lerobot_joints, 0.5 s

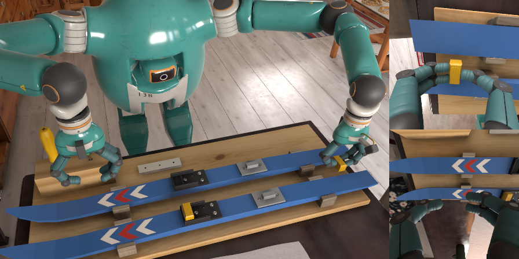R joints 124 70 -82 92 104 -92 -43, 554 -218 185, 3 -1 -100, -5 100 -1, 38, tips 0 -28 130, 12 27 130, -12 27 130. L joints 100 84 -78 84 -80 79 -66, 557 405 60, 1 -3 -100, 2 -100 3, 15, tips 0 18 129, 12 -14 130, -12 -14 130. Torso joints 380. Base. Camera 1081 -134 740, -73 20 -65, 26 96 -1
{"right_j1.pos": 123.6, "right_j2.pos": 69.7, "right_j3.pos": -82.0, "right_j4.pos": 92.3, "right_j5.pos": 104.0, "right_j6.pos": -91.7, "right_j7.pos": -43.0, "right_grip.pos": 31, "right_thumb_x.pos": 0.0, "right_thumb_y.pos": -28.3, "right_thumb_z.pos": 129.6, "right_index_x.pos": 11.5, "right_index_y.pos": 27.2, "right_index_z.pos": 130.3, "right_middle_x.pos": -11.5, "right_middle_y.pos": 27.3, "right_middle_z.pos": 130.4, "left_j1.pos": 99.9, "left_j2.pos": 84.3, "left_j3.pos": -78.1, "left_j4.pos": 84.4, "left_j5.pos": -80.2, "left_j6.pos": 79.2, "left_j7.pos": -66.4, "left_grip.pos": 12, "left_thumb_x.pos": 0.0, "left_thumb_y.pos": 17.9, "left_thumb_z.pos": 128.8, "left_index_x.pos": 11.5, "left_index_y.pos": -14.1, "left_index_z.pos": 130.2, "left_middle_x.pos": -11.5, "left_middle_y.pos": -14.5, "left_middle_z.pos": 130.1, "t1.pos": 380.4, "forward.pos": 0.0, "left.pos": 0.0, "turn_left.pos": 0.0}

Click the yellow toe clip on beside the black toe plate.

{"right_j1.pos": 123.6, "right_j2.pos": 69.7, "right_j3.pos": -82.0, "right_j4.pos": 92.3, "right_j5.pos": 104.0, "right_j6.pos": -91.7, "right_j7.pos": -43.0, "right_grip.pos": 31, "right_thumb_x.pos": 0.0, "right_thumb_y.pos": -28.3, "right_thumb_z.pos": 129.7, "right_index_x.pos": 11.5, "right_index_y.pos": 27.3, "right_index_z.pos": 130.2, "right_middle_x.pos": -11.5, "right_middle_y.pos": 27.4, "right_middle_z.pos": 130.3, "left_j1.pos": 104.3, "left_j2.pos": 80.6, "left_j3.pos": -75.4, "left_j4.pos": 93.3, "left_j5.pos": -81.5, "left_j6.pos": 83.8, "left_j7.pos": -52.5, "left_grip.pos": 0, "left_thumb_x.pos": 0.0, "left_thumb_y.pos": 13.2, "left_thumb_z.pos": 126.9, "left_index_x.pos": 11.5, "left_index_y.pos": -9.6, "left_index_z.pos": 128.3, "left_middle_x.pos": -11.5, "left_middle_y.pos": -10.7, "left_middle_z.pos": 128.5, "t1.pos": 380.4, "forward.pos": 0.0, "left.pos": 0.0, "turn_left.pos": 0.0}
